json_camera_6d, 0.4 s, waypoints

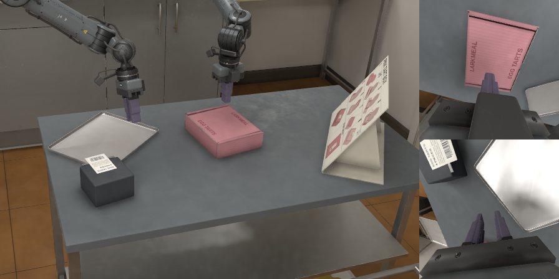R -236 -68 1801, 11 96 26, -51 -17 84, 26. L 55 -138 1930, -6 86 51, -86 22 -47, 0. Base. Camera 1006, 6 -86 -51
{"right": {"position": [-0.236, -0.068, 1.801], "rotation": [-0.852, 0.226, -0.473, -0.512, -0.170, 0.842], "gripper": 0.026}, "left": {"position": [0.055, -0.138, 1.930], "rotation": [0.512, 0.465, -0.722, -0.857, 0.218, -0.468], "gripper": 0.000}, "base": [0.000, 0.000, 0.000]}

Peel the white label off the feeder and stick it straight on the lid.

{"right": {"position": [-0.331, -0.035, 1.771], "rotation": [-0.848, 0.223, -0.481, -0.416, 0.283, 0.864], "gripper": 0.026}, "left": {"position": [0.054, -0.138, 1.930], "rotation": [0.512, 0.466, -0.722, -0.857, 0.217, -0.468], "gripper": 0.000}, "base": [0.000, 0.000, 0.000]}
